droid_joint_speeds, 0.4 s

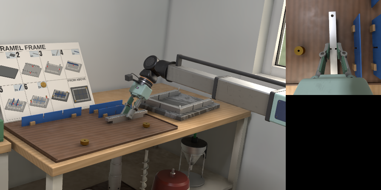R joints 3 91 196 215 35 -92 88, 920 90 33, 0 57 -82, 100 0 0, 20. Torso joints 578. Base. Camera -152 1133 521, 67 -70 -26, -70 -71 9

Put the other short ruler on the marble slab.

[0.02, 0.15, 0.000, 0.000, 0.00, -0.10, 0.12, 1.00, 0.000, 0.000, 0.000, 0.000]
